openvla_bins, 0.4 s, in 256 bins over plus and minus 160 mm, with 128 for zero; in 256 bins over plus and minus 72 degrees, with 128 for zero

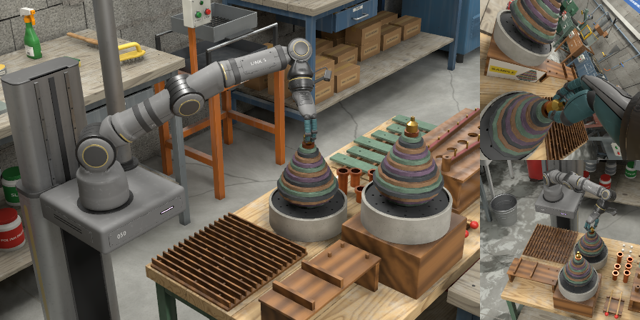R 176 -61 1871, 4 88 47, 6 47 -88, 18, tips 11 23 104, 20 53 105, 5 54 105. Base. Camera 1089, -4 -88 -47

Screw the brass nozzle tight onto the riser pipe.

127 128 129 128 130 129 9 129 132 127 128 127 128 128 126 127 128 128 128
